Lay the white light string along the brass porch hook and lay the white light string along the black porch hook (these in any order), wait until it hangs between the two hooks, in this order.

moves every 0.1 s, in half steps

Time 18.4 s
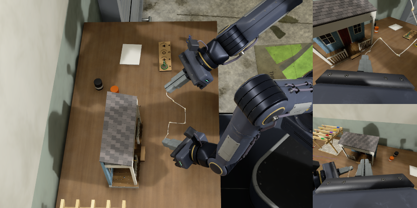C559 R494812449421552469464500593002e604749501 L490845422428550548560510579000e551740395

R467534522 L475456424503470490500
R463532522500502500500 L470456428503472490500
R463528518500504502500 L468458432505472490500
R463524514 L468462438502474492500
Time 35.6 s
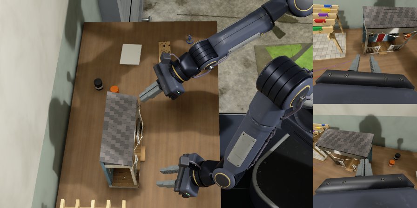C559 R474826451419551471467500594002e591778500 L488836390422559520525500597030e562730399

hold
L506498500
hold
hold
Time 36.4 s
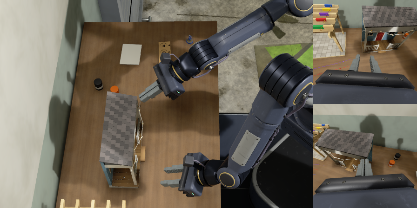C559 R474826451419551471467500594002e591778500 L491835390422559520525500597030e563729399

hold
hold
hold
hold
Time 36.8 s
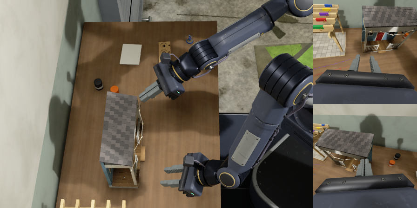C559 R474826451419551471467500594002e591778500 L491835390422559520525500597030e563729399

hold
hold
hold
hold
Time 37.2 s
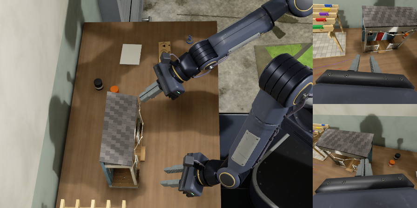C559 R474826451419551471467500594002e591778500 L491835390422559520525500597030e563729399

hold
hold
hold
R504498500500500500515
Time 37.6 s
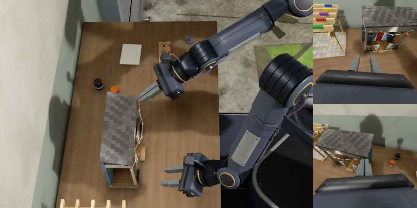C559 R474826451419551471467500594002e591778500 L491835390422559520525500597030e563729399

R504498500500500500511
hold
hold
hold
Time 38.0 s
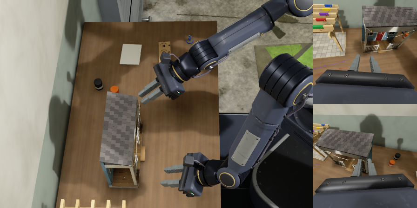C559 R474826451419551471467500594013e591778500 L491835390422559520525500597030e563729399

hold
hold
hold
hold
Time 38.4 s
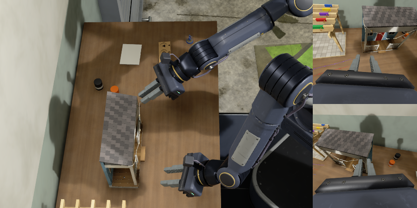C559 R474826451419551471467500594013e591778500 L491835390422559520525500597030e563729399

hold
hold
hold
R508492500
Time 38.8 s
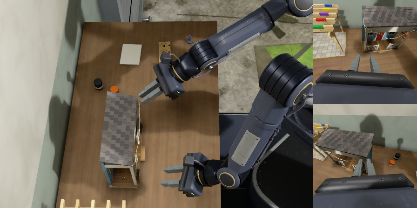C559 R474826451419551471467500594013e591778500 L491835390422559520525500597030e563729399

R512486503
R518482505
R526484506
R540482506e520442501
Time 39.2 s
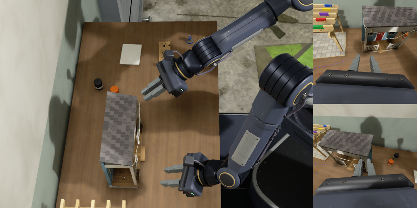C559 R477824451419551471467500594013e593772502 L491836390422559520525500597030e563729399

R552482505500500500518e530426494
R558484504e535422480
R558490502e538428464
R552494499e537442454
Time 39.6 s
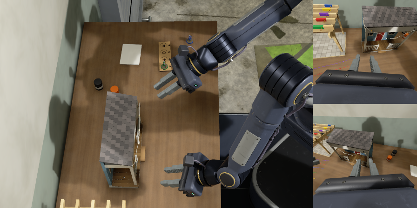C559 R488821452419551471467500594030e600755497 L491835390422559520525500597030e563730399

R544496497
R528496498
hold
hold
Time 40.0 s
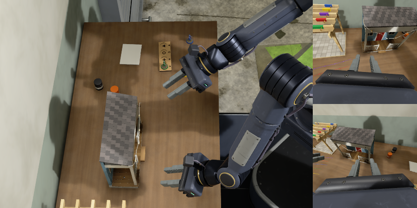C559 R494820452419551471467500594031e605749490 L491835390422559520525500597030e563730399

hold
hold
hold
hold
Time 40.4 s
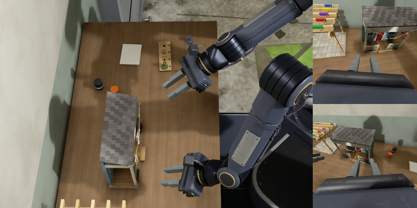C559 R494820452419551471467500594031e605749490 L491835390422559520525500597030e563730399

hold
hold
hold
hold
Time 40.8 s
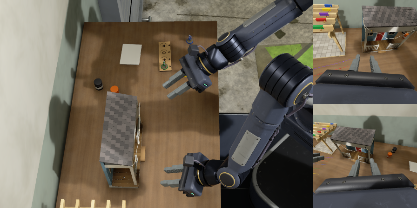C559 R494820452419552471467500594031e605749490 L491835390422559520525500597030e563730399

hold
hold
hold
hold
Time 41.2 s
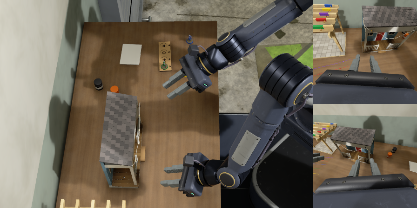C559 R494820452419552471467500594031e605749490 L491835390422559520525500597030e563730399

hold
hold
hold
hold
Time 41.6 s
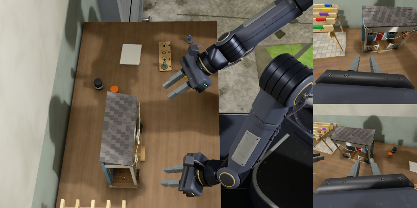C559 R494820452419552471467500594031e605749490 L491835390422559520525500597030e563730399

hold
hold
hold
hold
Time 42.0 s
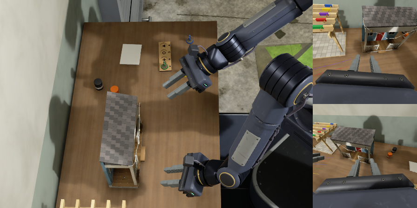C559 R494820452419552471467500594031e605749490 L491835390422559520525500597030e563730399

hold
hold
hold
hold
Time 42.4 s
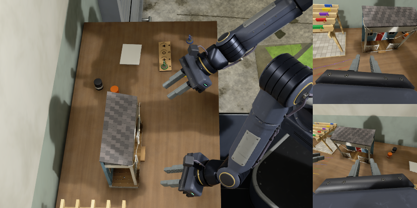C559 R494820452419552471467500594031e605749490 L491835390422559520525500597030e563730399

hold
hold
hold
hold
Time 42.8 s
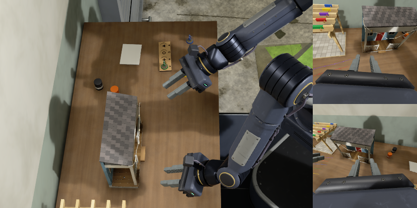C559 R494820452419552471467500594031e605749490 L491835390422559520525500597030e563730399

hold
hold
hold
hold
